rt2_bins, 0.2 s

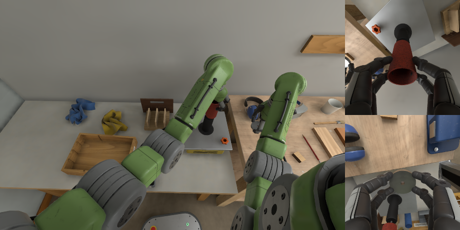R 452 -457 168, 0 0 -100, -96 29 0, 37, tips 19 -26 146, 18 27 146, -18 28 146, -18 -27 146. L 564 -264 230, 23 -22 -95, 69 72 0, 37, tips 19 26 146, 18 -27 146, -18 -28 146, -18 27 146. Base. Camera 107 -13 788, 59 -7 -80, -13 -99 0

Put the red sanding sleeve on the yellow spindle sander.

0 128 128 128 128 128 128 209 128 128 128 128 128 128 127 128 128 128 128 128 128 128 118 129 129 128 209 128 128 128 128 128 128 128 128 128 128 128 128 128 128 128
